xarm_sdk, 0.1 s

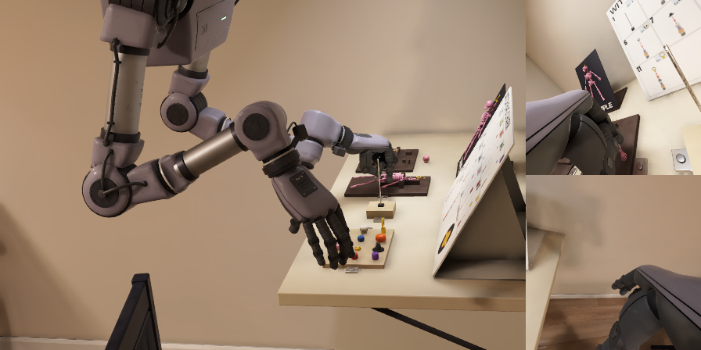R 326 -305 162, -8 23 -97, 84 -51 -19, 96, tips 15 -12 123, 26 105 124, 5 106 125, -16 106 122, -40 102 103. L 357 331 50, 30 17 -94, -82 -46 -34, 0, tips 21 -44 80, 20 -47 125, 5 -43 75, -11 -40 66, -27 -38 59. Base. Camera 628 -1578 724, -28 91 -32, 96 26 -11
right.set_servo_cartesian([326.2, -305.2, 162.3, -168.9, -8.6, 57.3])
right.set_gripper_position(850)
right.move_thumb(15.0, -12.1, 123.1)
right.move_index(25.9, 105.5, 124.4)
right.move_middle(5.0, 106.4, 125.3)
right.move_ring(-16.1, 106.2, 121.7)
right.move_little(-39.7, 102.0, 103.2)
left.set_servo_cartesian([357.4, 330.7, 50.0, -160.0, 0.4, -60.4])
left.set_gripper_position(0)
left.move_thumb(21.2, -44.5, 80.2)
left.move_index(20.4, -47.2, 124.6)
left.move_middle(5.0, -43.5, 74.7)
left.move_ring(-11.3, -40.3, 66.0)
left.move_little(-27.0, -37.6, 59.3)
base.move(0.0, 0.0, 0.0)

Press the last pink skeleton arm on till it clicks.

right.set_servo_cartesian([326.2, -305.0, 162.2, -168.8, -8.6, 57.4])
right.move_thumb(15.0, -12.0, 123.1)
right.move_index(25.9, 105.4, 124.4)
right.move_ring(-16.1, 106.2, 121.8)
left.set_servo_cartesian([357.9, 329.8, 40.0, -160.0, 0.2, -60.4])
left.move_thumb(21.1, -44.6, 80.3)
left.move_index(20.5, -47.0, 124.6)
left.move_middle(5.0, -43.2, 74.4)
left.move_ring(-11.2, -40.3, 65.9)
base.move(0.0, 0.1, 0.0)
